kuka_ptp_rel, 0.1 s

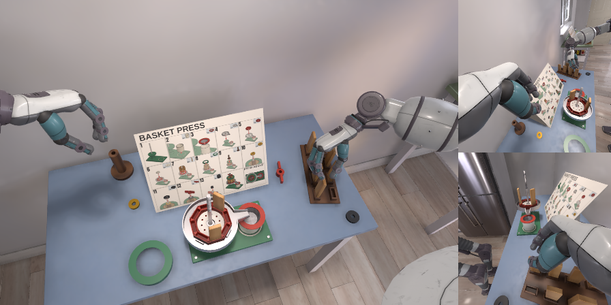R joints 77 74 -62 105 126 -70 -34, 528 -312 152, -50 26 -82, 46 89 0, 18, tips 21 39 153, 30 77 155, 6 77 154. L joints 127 58 -84 81 131 -80 -28, 737 294 463, -26 -24 -94, -50 86 -8, 16, tips 22 -40 153, 30 -76 155, 6 -76 154. Torso joints 442. Base. Camera 248 231 1018, 48 -28 -83, -48 -88 3

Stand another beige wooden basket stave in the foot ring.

R: PTP_REL {A1 -0.52, A2 -0.23, A3 -0.11, A4 -0.33, A5 -0.20, A6 0.31, A7 -0.50}
R: GRIP(18.2)
L: GRIP(16.7)
